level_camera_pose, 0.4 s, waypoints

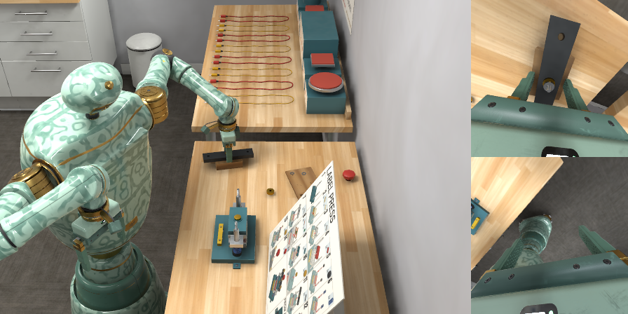R -345 1004 955, 0 100 0, -55 0 -84, 110. L -65 1302 1717, -1 100 0, -14 0 99, 58. Base. Camera 2147, -2 61 79, 100 3 0
R414751489500600500445500416110 L484826679499600500486500599058 B500500500

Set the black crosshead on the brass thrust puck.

L484826679500600499487501599018 B500500501
